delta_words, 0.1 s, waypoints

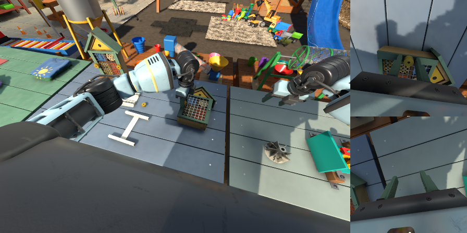R 437 394 347, 12 94 33, 95 -1 -32, 59. L 45 454 397, 0 100 0, 39 0 92, 34. Base. Head 15 56. Camera 532, 0 83 56, 100 0 0

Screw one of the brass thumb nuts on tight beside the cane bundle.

R right 0 L right 0 cw 1 close 34 B500500500 E501496
